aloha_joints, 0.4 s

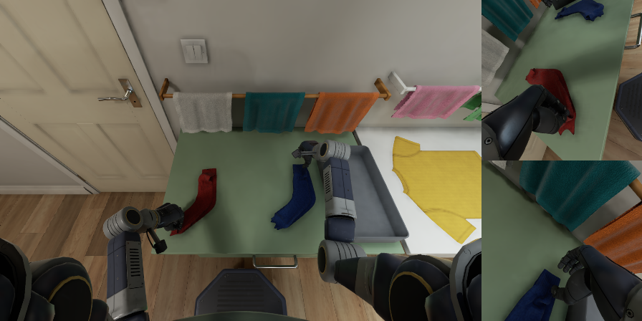R joints 14 22 -5 72 11 -58 -15, 579 -262 878, 0 0 -100, 100 5 0, 37, tips 15 21 124, 21 73 125, 4 73 125, -13 73 122, -28 76 109. L joints 10 -16 12 104 30 -75 -66, 316 232 835, -10 9 -99, -76 64 14, 0, tips 14 -46 122, 23 -52 126, 3 -43 123, -13 -47 122, -28 -49 109. Torso joints 709. Base. Head 0 55. Camera 105 0 1559, 57 0 -82, 0 -100 0
[0.175, -0.285, 0.210, 1.814, 0.521, -1.303, -1.149, 0.00, 0.014, -0.046, 0.122, 0.023, -0.052, 0.126, 0.003, -0.043, 0.123, -0.013, -0.047, 0.122, -0.028, -0.049, 0.109, 0.252, 0.384, -0.094, 1.262, 0.188, -1.013, -0.254, 0.38, 0.015, 0.021, 0.124, 0.021, 0.073, 0.125, 0.004, 0.073, 0.125, -0.013, 0.073, 0.122, -0.028, 0.076, 0.109, 0.709, 0.000, 0.000, 0.000, 0.000, 0.961]

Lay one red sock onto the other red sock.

[0.158, -0.261, 0.196, 1.821, 0.469, -1.340, -1.115, 0.00, 0.020, -0.074, 0.105, 0.018, -0.027, 0.114, 0.005, -0.038, 0.120, -0.013, -0.047, 0.122, -0.028, -0.050, 0.109, 0.252, 0.384, -0.094, 1.261, 0.188, -1.013, -0.254, 0.39, 0.015, 0.021, 0.124, 0.021, 0.072, 0.125, 0.004, 0.073, 0.125, -0.013, 0.073, 0.122, -0.028, 0.075, 0.109, 0.709, 0.000, 0.000, 0.000, 0.000, 0.961]
